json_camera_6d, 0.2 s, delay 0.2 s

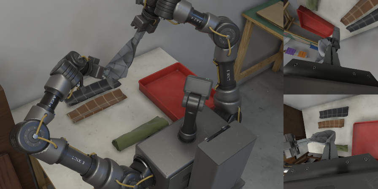R -24 -217 1412, -41 66 63, 64 -28 71, 2. L -148 -91 1399, 47 6 88, -82 -35 46, 3. Base. Camera 1212, 3 -72 -69
{"right": {"position": [-0.024, -0.217, 1.412], "rotation": [-0.644, -0.700, 0.307, 0.644, -0.280, 0.712], "gripper": 0.002}, "left": {"position": [-0.148, -0.091, 1.399], "rotation": [-0.335, 0.936, 0.110, -0.817, -0.347, 0.461], "gripper": 0.003}, "base": [0.000, 0.000, 0.000]}

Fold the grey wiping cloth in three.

{"right": {"position": [-0.022, -0.218, 1.409], "rotation": [-0.648, -0.690, 0.323, 0.647, -0.276, 0.711], "gripper": 0.000}, "left": {"position": [-0.146, -0.091, 1.399], "rotation": [-0.346, 0.930, 0.122, -0.807, -0.361, 0.467], "gripper": 0.004}, "base": [0.000, 0.000, 0.000]}
